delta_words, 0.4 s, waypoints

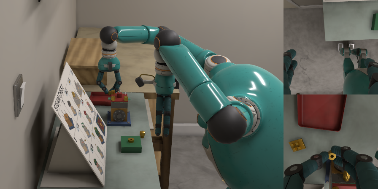R -105 704 1827, 3 100 -1, 98 -3 20, 5, tips 0 -12 145, 12 9 146, -12 11 147. L 84 571 1262, 0 100 1, 4 -1 100, 126, tips 0 75 145, 12 -74 147, -12 -74 147. Camera 792, 2 36 93, 100 -4 0

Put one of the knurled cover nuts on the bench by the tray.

R left 28 down 61 near 4 cw 2 close 5t500506497i500495498m500493498 L right 0
